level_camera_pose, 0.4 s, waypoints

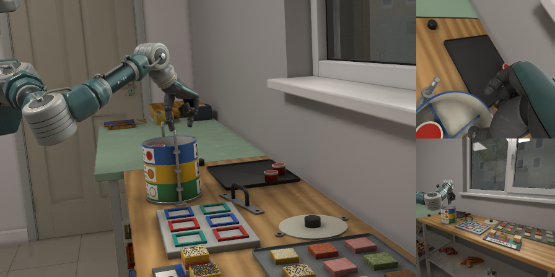R -92 231 1478, -3 100 1, 70 1 72, 34, tips 15 13 124, 15 80 125, 6 43 74, -10 41 66, -21 39 59. Base. Camera 1272, -1 18 98, 100 7 0
R477558619497600501570501572034t500500500i500500500m500500500r500500500l500500500 B500500500

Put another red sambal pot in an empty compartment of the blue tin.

R502559624499600502594500535034t501500500
